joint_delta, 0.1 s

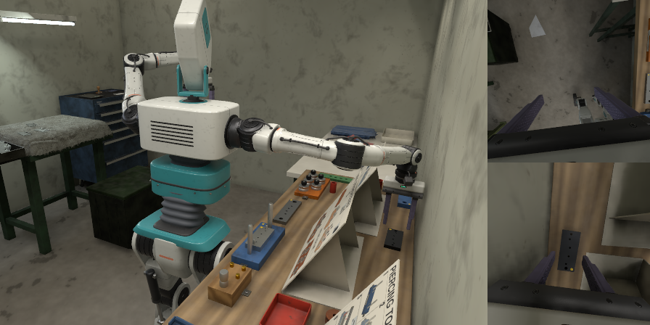R joints 114 96 -123 64 -89 81 -28, 280 -722 75, 0 0 -100, 5 100 0, 68. L joints 136 35 -120 82 126 -95 38, 484 233 357, 0 0 -100, 0 -100 0, 128. Torso joints 393. Base. Camera -980 -672 687, 86 39 -33, 42 -91 2

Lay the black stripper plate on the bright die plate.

R465479452480552432491500 B500500500
